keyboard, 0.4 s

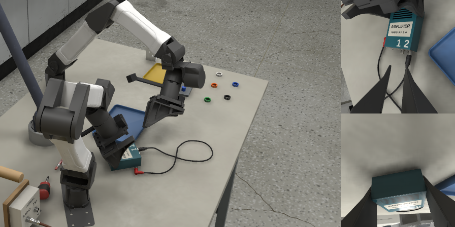R -76 1030 1313, 48 85 20, -35 -2 94, 70. L 19 962 1405, -19 69 -70, -27 65 71, 22. Camera 1052, 5 55 84, 100 -10 0

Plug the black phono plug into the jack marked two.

R> a18 s28 i1 e2 z5
